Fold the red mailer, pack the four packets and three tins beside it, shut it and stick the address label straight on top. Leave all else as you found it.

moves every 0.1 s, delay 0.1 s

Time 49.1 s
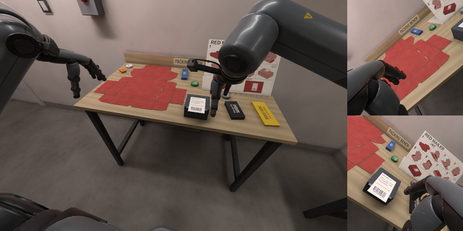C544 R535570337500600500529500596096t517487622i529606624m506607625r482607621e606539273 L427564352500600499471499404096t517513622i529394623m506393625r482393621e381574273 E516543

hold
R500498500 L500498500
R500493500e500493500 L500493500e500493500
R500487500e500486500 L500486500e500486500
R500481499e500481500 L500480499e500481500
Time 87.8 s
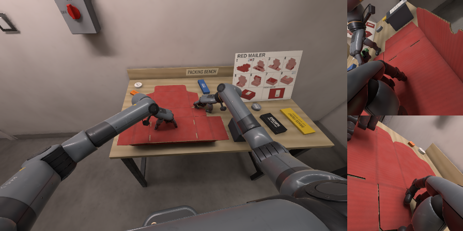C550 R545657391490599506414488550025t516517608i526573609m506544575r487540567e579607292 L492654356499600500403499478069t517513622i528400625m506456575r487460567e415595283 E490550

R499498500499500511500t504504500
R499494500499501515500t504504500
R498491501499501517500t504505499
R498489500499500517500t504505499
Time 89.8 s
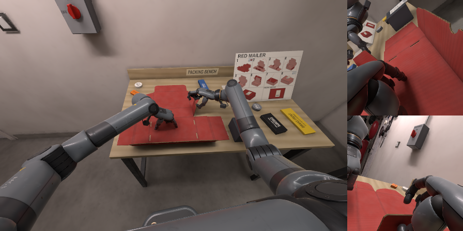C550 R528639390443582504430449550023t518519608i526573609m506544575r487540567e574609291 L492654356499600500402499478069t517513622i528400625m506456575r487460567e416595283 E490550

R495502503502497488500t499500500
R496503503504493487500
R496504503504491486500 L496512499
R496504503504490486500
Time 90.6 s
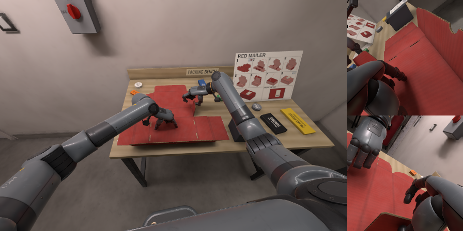C550 R526642391479597507407478529024t517518608i526573609m506544575r487540567e574603297 L492654356499600500402499478069t517513622i528399625m506456575r487460567e416595283 E490550

R499504502504491486500
R502504501502493484500
R504504501501494483500
R504503501501494483500
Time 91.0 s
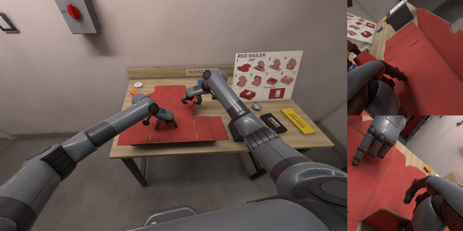C550 R527643391497599510402495517023t517519607i526573609m506544575r487540567e573600301 L492654356499600500402499478069t517513622i528400625m506456575r487460567e416595283 E490550

R504504501501493483500
R504504501501493484500
R503503500500495488500
R501501501500498494500 Li499511502
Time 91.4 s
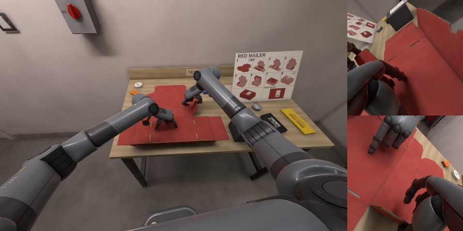C550 R529644391521597512402520507023t518519607i526573609m506544575r487540567e572596304 L492654356499600500402499478069t517513622i528399625m506456575r487460567e416595283 E490550

hold
hold
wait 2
R500502501
R499503500t499500500
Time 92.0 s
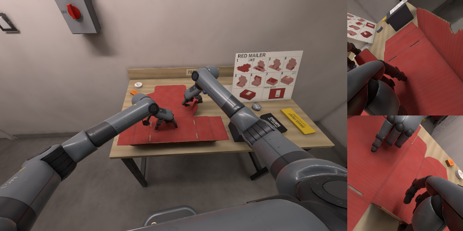C550 R530644391525596513403525506023t518519607i526573609m506544575r487540567e571596305 L492654356499600500402499478069t517513622i528400625m506456575r487460567e416595283 E490550

Rt499500501
R499502501
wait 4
Rt501501499
Ri500498500
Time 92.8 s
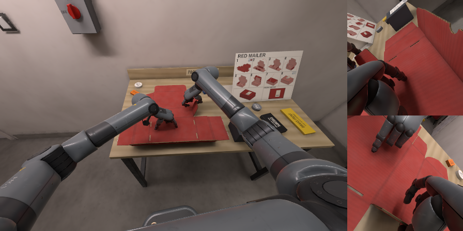C550 R530645391525596513403525506023t517519608i526573609m506544575r487540567e571596305 L492654356499600500402499478069t517513622i528400625m506456575r487460567e416595283 E490550

Ri500495500
hold
Ri500495500
Ri500495500
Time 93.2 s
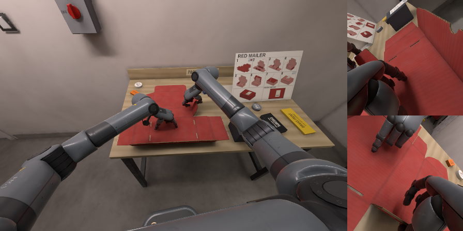C550 R530645391525596513403525506021t517519607i526569609m506544575r487540567e571596305 L492654356499600500402499478069t517513622i528400625m506456575r487460567e416595283 E490550

Ri500495500
Ri500495500
Ri500495500
Ri500495500
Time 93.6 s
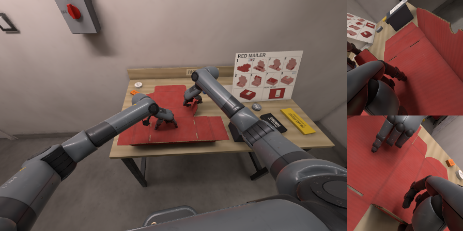C550 R530645391525596513403525506017t517519607i525563609m506544575r487540567e571596305 L492654356499600500402499478069t517513622i528400625m506456575r487460567e416595283 E490550

Ri500495500
Ri500495500
Ri500495500
Ri500495500
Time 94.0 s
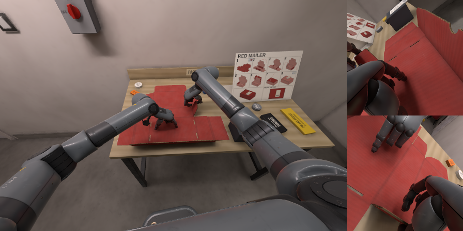C550 R530645391525596513403525506015t517519607i525557609m506544575r487540567e571596305 L492654356499600500402499478069t517513622i528400625m506456575r487460567e416595283 E490550

Ri500495500
Rt500502500i500499499
Rt501510498i500494495m500500498r500500498
Rt501518495i499488490m500500497r500500497
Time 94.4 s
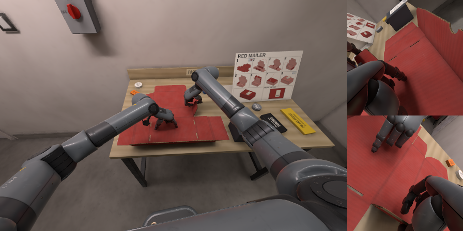C550 R530645391525596513403525506011t517520607i524552608m506544575r487540567e571596305 L492654356499600500402499478069t517513622i528400625m506456575r487460567e416595283 E490550

Rt503523491i499483486m500500497r500500497
Rt502517493i499489491m500500497r500500497
Rt503520491i499483489m500500497r500500497
Rt503520491m500500497r500500497
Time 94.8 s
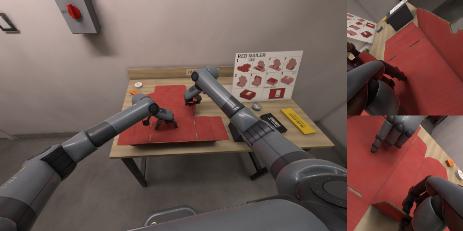C550 R529645391525596513403525506000t518531606i524547604m506544571r487540563e572596305 L492654356499600500402499478069t517513622i529399625m506456575r487460567e416595283 E490550

Rt503520490i499482487m500500497r500500497 Li499511502
Ri499482485m500500497r500500497
R503504502
Rt503521488m500500497r500501498
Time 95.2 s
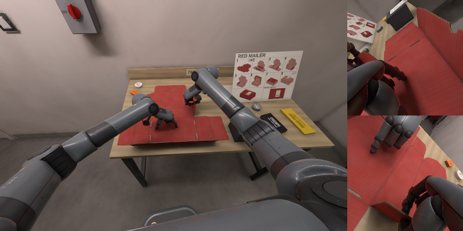C550 R529644391525596513403524506000t518531608i524546606m506544567r487540559e572596305 L492654356499600500402499478069t517513622i529399625m506456575r487460567e416595283 E490550

hold
hold
Rm500501498r500501499
hold
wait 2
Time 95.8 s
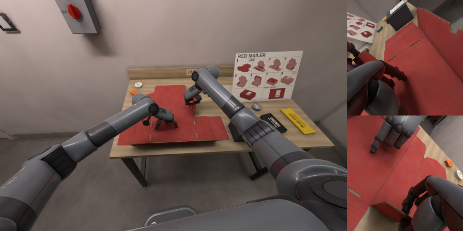C550 R529644391525596513403524506000t518531608i524547606m506545563r487542557e572596305 L492654356499600500402499478069t517513622i529399625m506456575r487460567e416595283 E490550

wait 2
R502502498502499500500
R502499493505498501500
R503496486507498501500
R504494479508498501500
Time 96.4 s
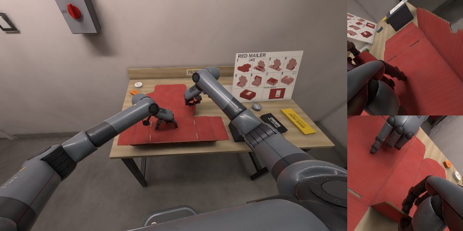C550 R529643389523596517403523507000t518531608i524547606m506545563r487542557e574598302 L492654355500600500402500478069t517513622i529399625m506456575r487460567e416595282 E490550

R504496475509498502500
R504498474510499502500
R503503472510499502500t504520488i499481482r500501500
R502507472510498502500
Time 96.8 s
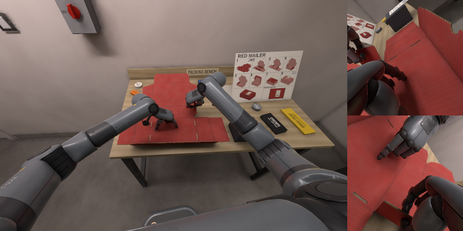C550 R530640381520593531402518509000t517532608i524547607m506545563r487542557e584605290 L492654355500600500402500479069t517513622i529399625m506456575r487460567e416595283 E490550

R502512474509498502500
R502515476508498501500
R502518479507498501500
R502520483506498501500t503519490
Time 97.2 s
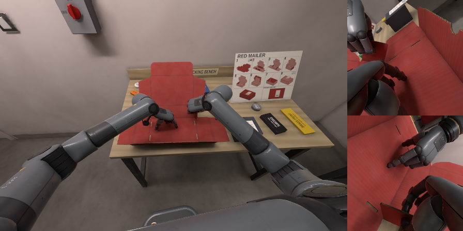C550 R530640372516588545401512510000t517532607i524547607m506545563r486543557e591611275 L492654355499600500402499479069t517513622i529399625m506456575r487460567e416595283 E490550

R502520486505498500500
R501520490505498500500
R500519495t503518491i499480481
R500517499
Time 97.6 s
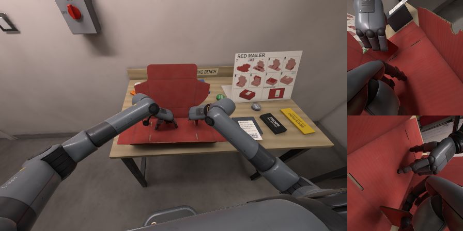C550 R531645365512582556401508509000t518532606i524547607m506545563r486543557e594613264 L492654356499600500402499479069t517513622i529399625m506456575r487460567e416595283 E490550

R500516503
R500516504
R500515505499500499500t502519490i499482484
hold
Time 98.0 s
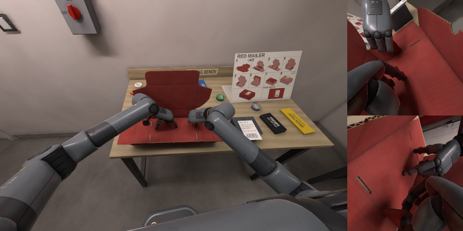C550 R530648364512582557401508509000t519532606i524547607m506545563r486543557e594614263 L492654356499600500402499478069t517513622i529399625m506456575r487460567e416595284 E490550

hold
hold
hold
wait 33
L495490501t500491502i499512503
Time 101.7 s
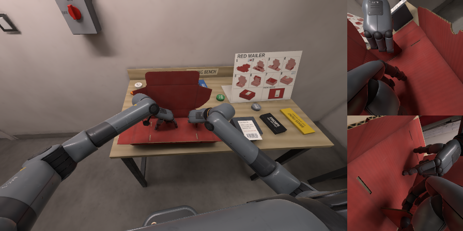C550 R530648364512581557401508509000t519532606i524547606m506545563r486543557e593614263 L492654356499600500403499478069t517513622i529399625m506456575r487460567e416595284 E490550

L495468501t500489502i499508501
L498453502i500500499
L498454499499499501500e487481505
R502512502 L494465493501496498500t500497500r500500499
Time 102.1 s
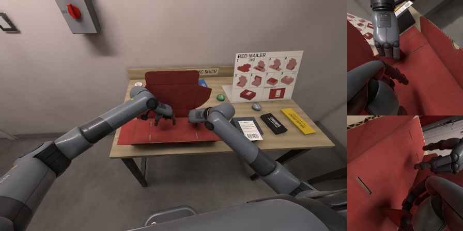C550 R530648364512581557401508509000t518532606i524547606m506545563r486543557e594614262 L491642355496600499403496478054t517503624i528408626m506456575r487460567e413591284 E490550

L488478487503492495500t500486501i499511501m500500498r500500497
L481492480504489492500t500498500i500501500m500500499r500500499
L477499476504486491500t500490500i499510500m500500498r500500499
L477504474505485491500t500507499i501494499m500500501r500500501
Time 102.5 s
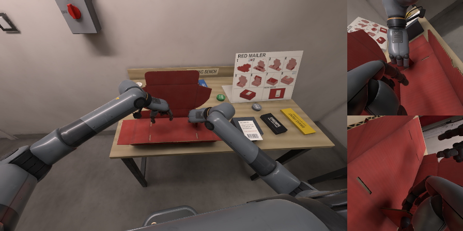C550 R530648364511581557401508509000t518532606i524547606m506545563r486543557e594614262 L486630349502600504405503468044t517494624i527412626m506456574r487460565e402590277 E490550

L477505473505486491500r500500501
L477505473505486490500
L477504473505486490500
L477504473505486491500
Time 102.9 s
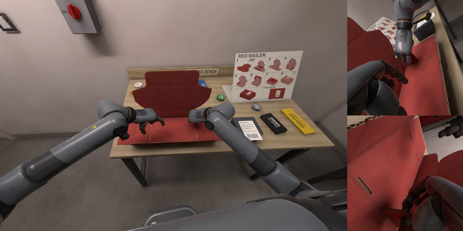C550 R530648364511581557401508509000t518532606i524547606m506545563r486543557e594614262 L477631339513598512415517451051t517499624i528407625m506456575r487460566e389595254 E490550

L478505473506486491500
L478506474506486490500
L479508478505486491500
L486516491503491495500
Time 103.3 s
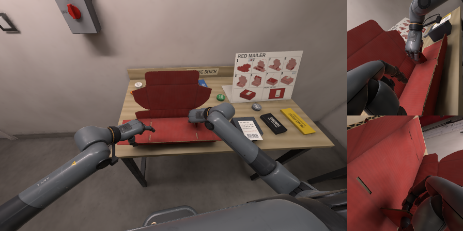C550 R530648364511581557401508509000t518532606i524547606m506545563r486543557e594614262 L466631325524593526433536435054t517501623i528406625m506456575r487460566e385597227 E490550

R501512502 L493525505501496498500
R502512502 L497527515
L499523521500502500500
R501512502 L501509527499506501500
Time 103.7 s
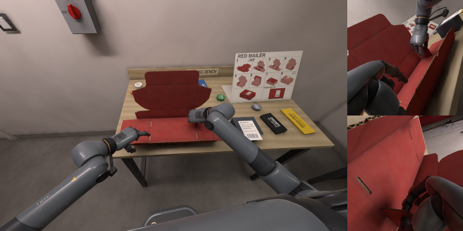C550 R530648364511581557401508509000t518532606i524547606m506545563r486543557e594614262 L462639325526591531441541430054t517501623i528406625m506456575r487460566e388601219 E490550

L503495532499509501500e487484545
L509489532498513501500e488478551
L516489529498515501500e493477553
L524490524499516502500e500481550
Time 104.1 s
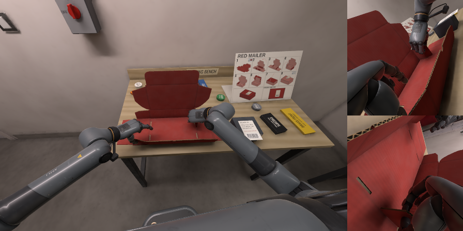C550 R530647364511581557401508509000t518532606i524547606m506545563r486543557e594614262 L465640336529592526432539438055t517503623i528406625m506456575r487460566e384595237 E490550

L529493517498515502500
L533496510498515502500t500497501
L534500504499515502500
L533503497499515501500
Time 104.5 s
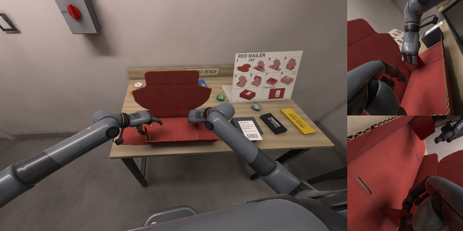C550 R530648364511581557401508509000t518532606i524547606m506545563r486543557e594614262 L477637342532593517418536456056t517503623i528406625m506456575r487460566e387590256 E490550

L531505490498514501500t500497501
L528508485499511502500t500497501
L524510483499509502500t501497500
L515507489
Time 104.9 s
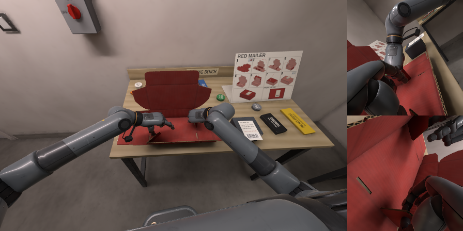C550 R530648364511581557401508509000t518532606i524547606m506545563r486543557e594614262 L489637339533594511410534471054t516502624i528406625m506456575r487460566e392592264 E490550

L505501497
L498489500
L495477499500499499500t501500500
L494472499500498499500
